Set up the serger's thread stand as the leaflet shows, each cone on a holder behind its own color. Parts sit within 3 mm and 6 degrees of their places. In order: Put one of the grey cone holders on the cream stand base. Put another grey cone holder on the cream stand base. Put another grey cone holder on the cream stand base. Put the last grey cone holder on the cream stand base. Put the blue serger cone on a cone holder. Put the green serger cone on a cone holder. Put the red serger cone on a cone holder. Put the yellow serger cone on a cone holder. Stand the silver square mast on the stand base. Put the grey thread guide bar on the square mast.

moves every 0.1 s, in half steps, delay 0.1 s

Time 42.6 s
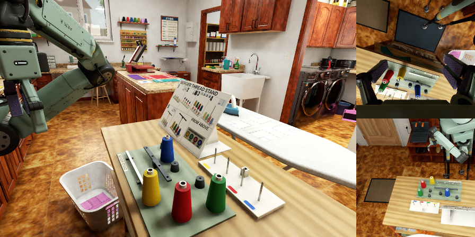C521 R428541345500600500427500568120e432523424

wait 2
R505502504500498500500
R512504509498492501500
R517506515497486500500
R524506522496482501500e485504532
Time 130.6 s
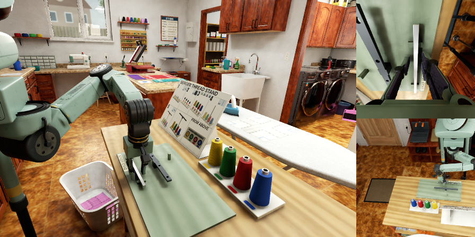C521 R469606395490597520411500454028e425536457

R500500500500500500472
hold
hold
hold
hold
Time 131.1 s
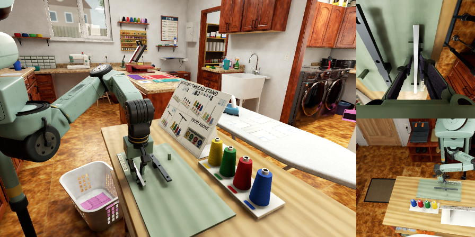C521 R469606395490597520411500454011e425536457

hold
hold
hold
hold
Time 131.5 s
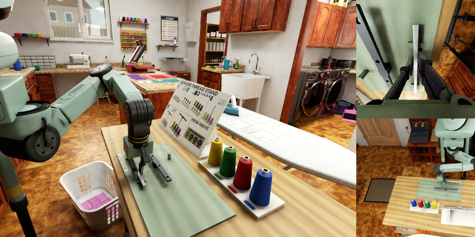C521 R469606395490597520411500454009e425536457

hold
R500480500
R500454500
R506424501501496494500
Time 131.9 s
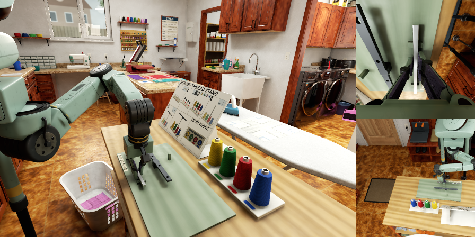C521 R469604395490598520411500454009e424534457

R513406500502490486500
R517406499501484479500e483486498
R523414500502480473500e488498501
R527428502502478470500e484490499
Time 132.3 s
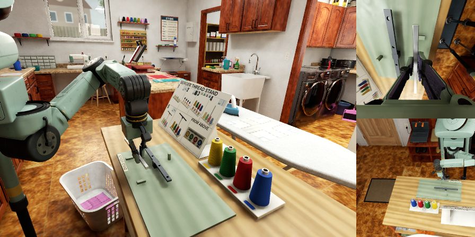C521 R471587395498598520415509448009e420530456

R528432501503478468500
R527438499501478466500
R530444499499480466500
R531450501497482467500e483492501
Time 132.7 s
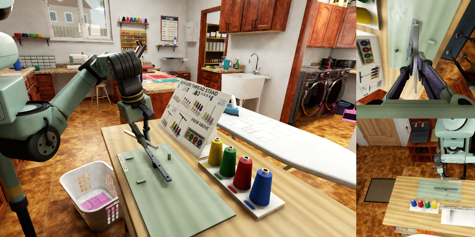C521 R477572395519596523430529435009e415525455

R533450500497482464500e502514509
R531454501497484464500e503514508
R533456500497484464500e495502504
R531458501496484465500e486490498
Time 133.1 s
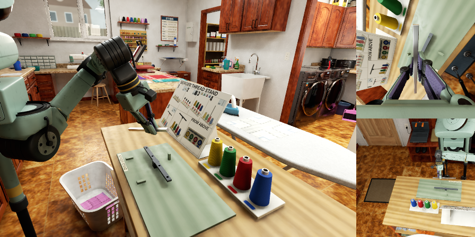C521 R484562395539589524448543426009e414526456

R532460498495484464500
R533464500495486464500
R533464500496486462500e505508504
R533466500496486462500e522522506
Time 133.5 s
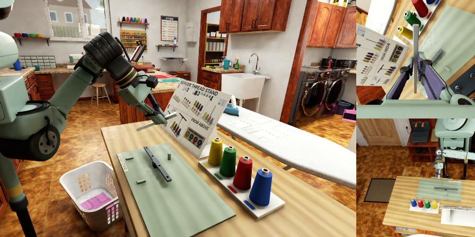C521 R490554395556579526466550421009e412525456

R534468499495488464500e518516504
R536468500495488464500e506504501
R536468500495488464500
R537470499493488462500e512504499
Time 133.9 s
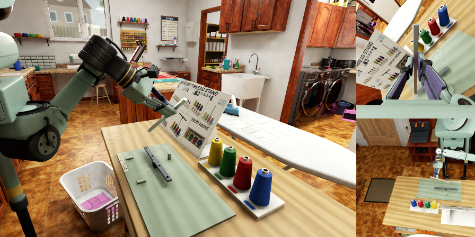C521 R497547395572563530487554417009e414527457

R538472500492488463500e531520501
R536474500492488463500e534520501
R538474500492488463500
R540474499492488463500
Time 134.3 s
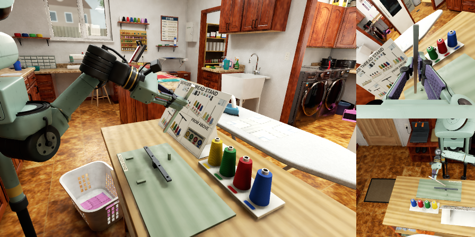C521 R504542395583544534509550414009e419530457

R542476498490490465500
R543480500489490463500
R544482501487490464500
R547482502487490464500
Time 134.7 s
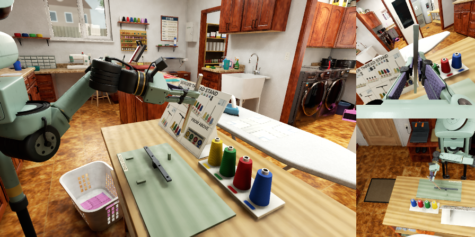C521 R513537395589524538527539412009e424529455

R551482501486492465500
R557486499483492465500
R562492498480492468500
R573498499478494472500
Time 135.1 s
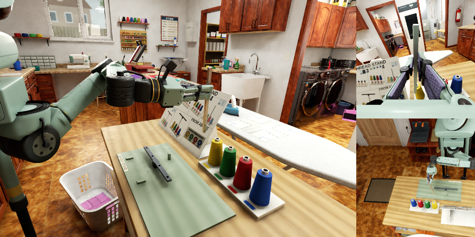C521 R524533395590506543541521411009e432531452

R582506502477496477500
R594524500479498496500
R597542498484500515500
R594562497487500525500
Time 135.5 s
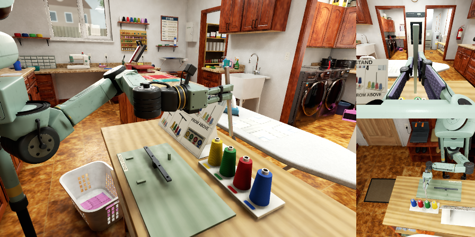C521 R543536395589502546546500411009e447538446

R583576499488500524500e542524475
R563586499490502520500e528516481
R543582500492502516500e520520490
R523566500494502512500e515522496
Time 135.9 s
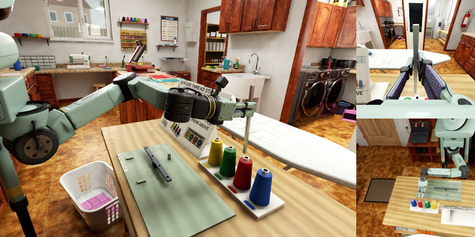C521 R559551395587518545546500411009e454543442

R510542500
R502518499
hold
hold
